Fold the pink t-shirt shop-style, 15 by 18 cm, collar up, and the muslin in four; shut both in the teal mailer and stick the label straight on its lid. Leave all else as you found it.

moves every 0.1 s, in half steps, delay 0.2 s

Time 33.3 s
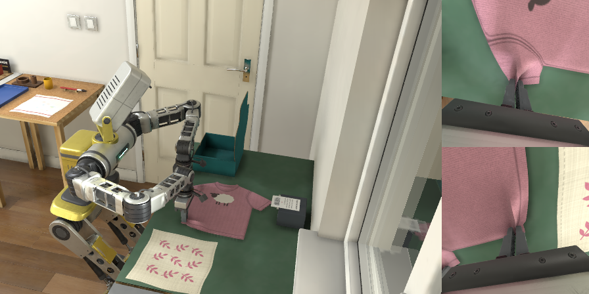C531 R475781577500600500476500403005e441716514 L470781629500600500476500403004e475716700

R488478502 L502448500
R488472504 L502442500
R486470504500500502500 L500440498
R486468502 L500440498
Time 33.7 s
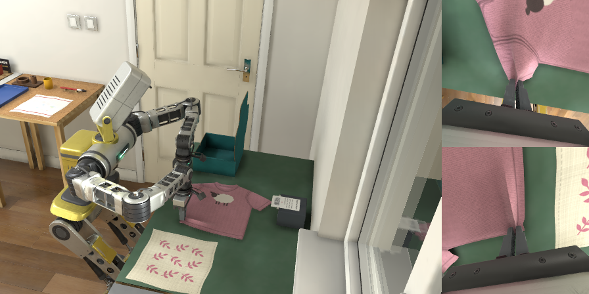C531 R473778578500600500476500403005e440714514 L470773629500600500476500403004e475712701

R486464502 L500440500
R486462502 L500440500
R484458502 L500440498e493468495
R486454502 L500440498e491466495
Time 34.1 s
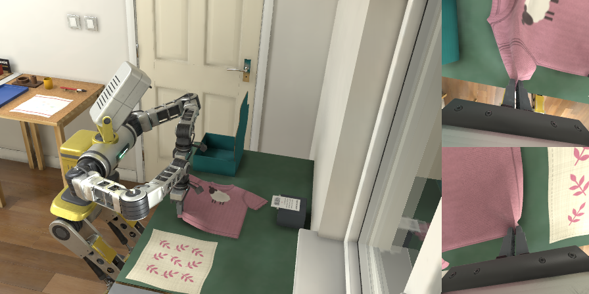C531 R470771578499600500476500403005e439711513 L470759629500600500476500403004e473707701

R486452502 L500440498
R486448502 L500440498
R484444502 L500440498
R484442502 L500440498
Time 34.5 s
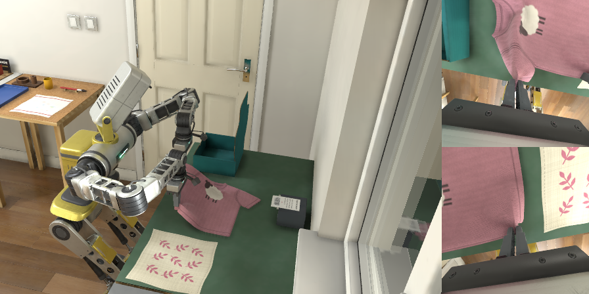C531 R467761579499600500476500403005e438706513 L470746629500600500476500403004e472700700

R486442502e488468500 L500442498
R488442500e486466500 L500442498
R488442500 L500440498500498500500
R488444502 L498440498e489468489
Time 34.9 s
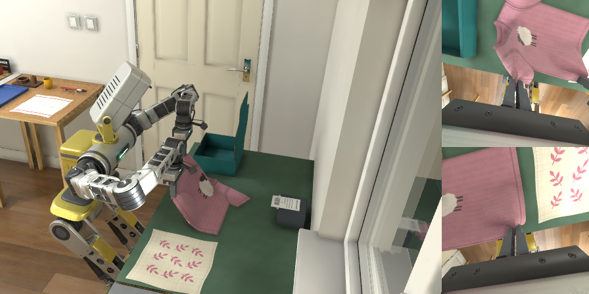C531 R464749579499600500476500403005e435700513 L470733628500600500476500403004e470695698

R490444501 L498440498e481458490
R490444501 L498440498e475454491
R490444501 L498440498e471452492
R490442499 L498440498e474458489
